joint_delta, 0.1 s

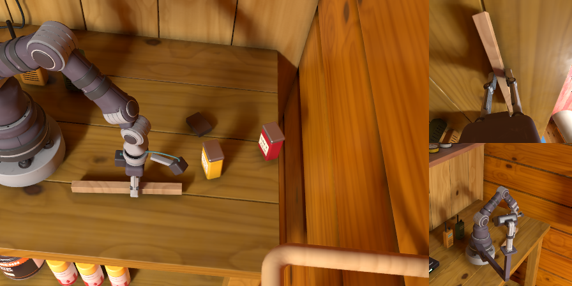R joints -20 47 2 101 3 36 -20, 245 88 908, -6 -4 -100, 63 -78 0, 18. Camera 617 -216 1731, -31 49 -82, 78 62 7

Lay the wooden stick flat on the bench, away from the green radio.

R509507508502503492538490
